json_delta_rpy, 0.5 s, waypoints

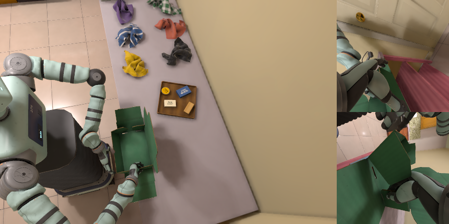R 461 -240 33, 57 7 -82, 2 100 9, 0, tips 12 34 104, 18 43 105, 3 44 105. L 320 -158 38, 47 0 -88, 0 100 0, 81, tips 13 31 89, 18 -110 90, 3 -110 91. Base. Camera 446 -418 1180, 19 37 -91, 96 -25 10

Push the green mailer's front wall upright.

{"right": {"position": {"x": -1.4, "y": -0.5, "z": -4.5}, "rotation": {"roll": 1.4, "pitch": 0.0, "yaw": 0.9}, "thumb": {"thumb_x": 10.0, "thumb_y": 30.0, "thumb_z": -17.0}, "index": {"index_x": -2.0, "index_y": -16.0, "index_z": -8.0}, "middle": {"middle_x": 1.3, "middle_y": -13.7, "middle_z": -7.6}}, "left": {"position": {"x": 22.5, "y": -0.6, "z": 4.9}, "rotation": {"roll": 0.0, "pitch": 0.0, "yaw": -0.5}, "thumb": {"thumb_x": 0.3, "thumb_y": -0.3, "thumb_z": 0.3}, "index": {"index_x": 0.0, "index_y": 0.4, "index_z": 0.2}, "middle": {"middle_x": -0.2, "middle_y": 0.4, "middle_z": 0.5}}, "base": {"forward": 0.0, "left": 0.1, "turn_left": 0.0}}
